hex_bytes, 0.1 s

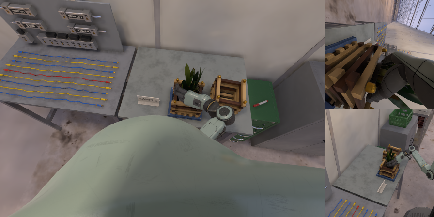R 154 715 451, 5 51 86, -99 -6 9, 109, tips 25 0 150, 30 121 149, 5 135 145, -17 135 140. Base. Camera 878, 0 90 44, 100 0 0

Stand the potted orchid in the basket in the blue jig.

8117FD808800800800309800800800800800800800800800800800800800800800
